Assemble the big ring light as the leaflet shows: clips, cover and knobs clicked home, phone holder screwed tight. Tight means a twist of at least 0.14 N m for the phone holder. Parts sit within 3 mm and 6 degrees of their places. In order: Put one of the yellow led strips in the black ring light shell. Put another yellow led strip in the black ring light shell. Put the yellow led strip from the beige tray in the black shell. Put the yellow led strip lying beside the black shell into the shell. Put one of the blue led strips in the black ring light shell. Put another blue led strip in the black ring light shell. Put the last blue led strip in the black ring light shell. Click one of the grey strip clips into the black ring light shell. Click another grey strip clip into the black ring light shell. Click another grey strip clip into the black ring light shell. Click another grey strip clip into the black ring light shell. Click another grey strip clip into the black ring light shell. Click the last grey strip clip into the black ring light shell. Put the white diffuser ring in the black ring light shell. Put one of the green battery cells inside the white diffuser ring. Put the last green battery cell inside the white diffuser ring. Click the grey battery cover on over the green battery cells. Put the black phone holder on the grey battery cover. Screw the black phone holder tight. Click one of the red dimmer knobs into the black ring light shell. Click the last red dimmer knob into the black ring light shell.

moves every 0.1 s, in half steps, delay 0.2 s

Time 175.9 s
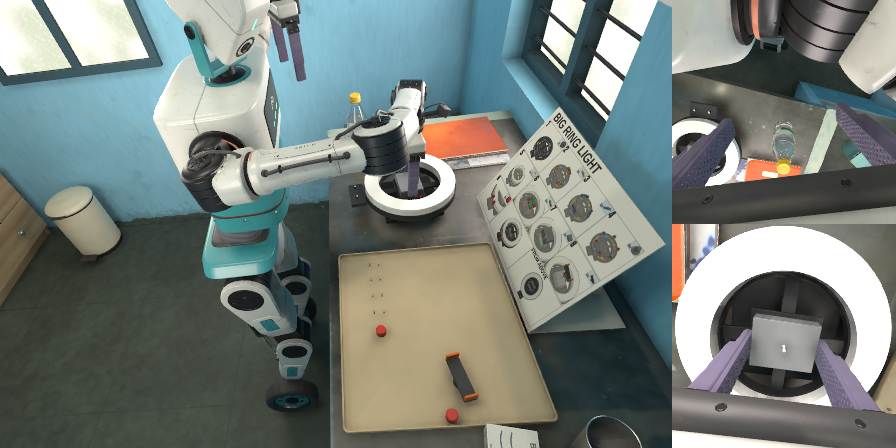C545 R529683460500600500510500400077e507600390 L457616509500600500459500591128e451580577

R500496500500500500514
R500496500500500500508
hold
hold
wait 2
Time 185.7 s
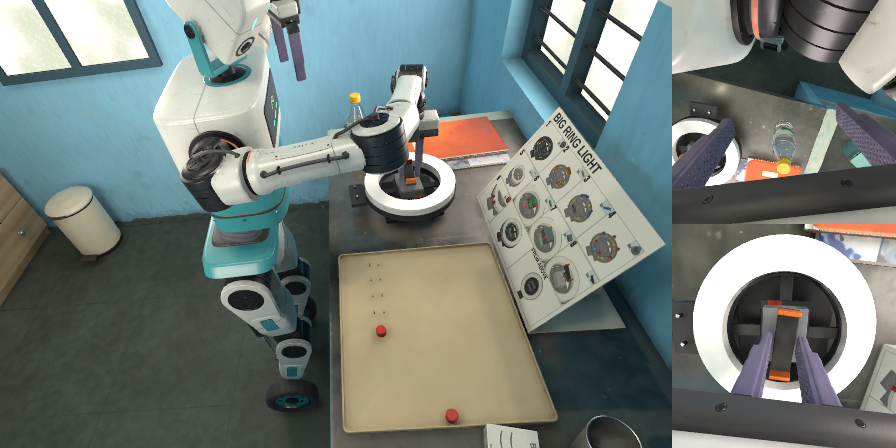C545 R529674460500600500600500500033e506598389 L457616509500600500459500591128e451580577

R500504500500532500500
R500504500500566500500
R500504500500598500500
R500504500500612500500e497484507
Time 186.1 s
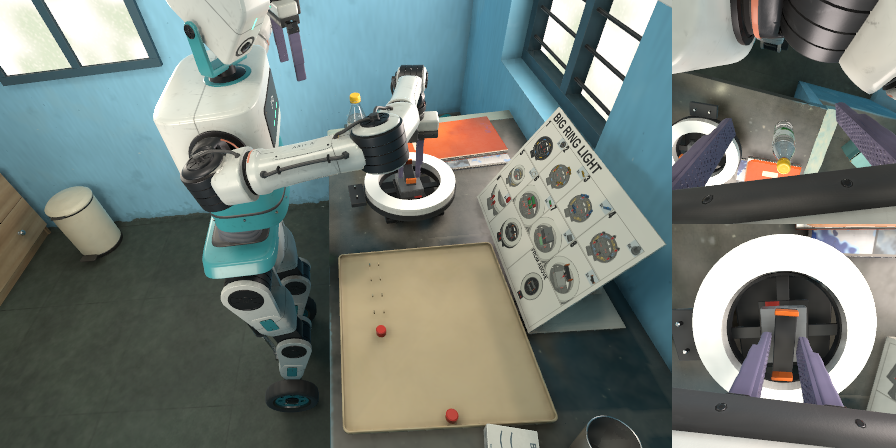C545 R529675460500600500599500488033e506598389 L457616509500600500459500591128e451580577

R500506500500614500500
R502504499500614500500
R502502499500614500500
R502502499499614498500
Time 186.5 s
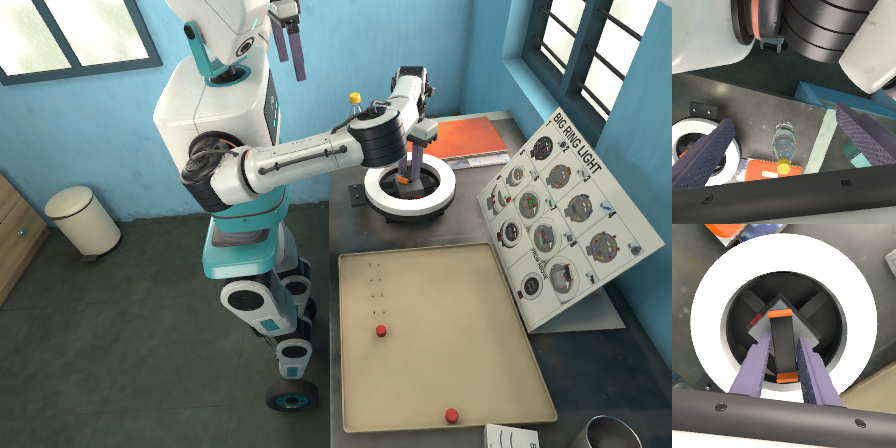C545 R529676460500600500561500421033e506595389 L457616509500600500459500591128e451580577

R502500499500614500500
R500500500500614500500
R502500499498616501500
R500500500498614501500e494480509
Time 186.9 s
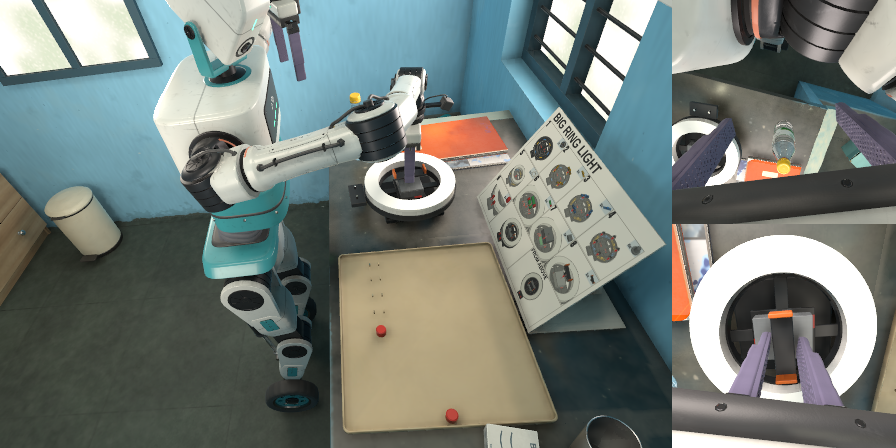C545 R529676460500600500479500402033e505593390 L457616509500600500459500591128e451580577

R500500500500614500500
R500500500500614500500
R500500500500606500540
R500500500500566500540
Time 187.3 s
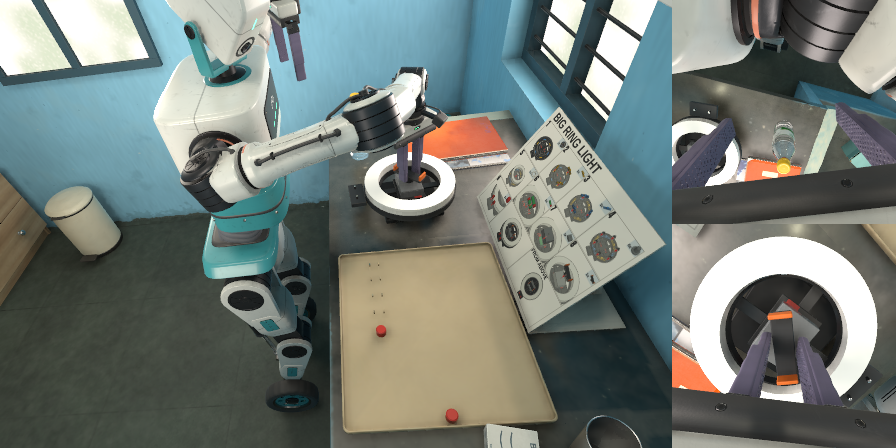C545 R529676460500600500411500454033e504589392 L457616509500600500459500591128e451580577

R500500500500524500540
R500498500500504500540
R500498500500498500540
R498500501500498500537
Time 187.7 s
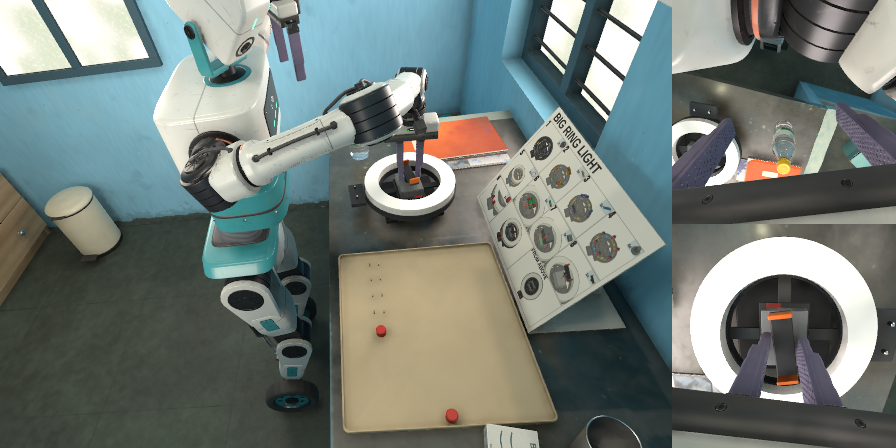C545 R529676460500600500400500503039e503586393 L457616509500600500459500591128e451580577

hold
hold
hold
hold
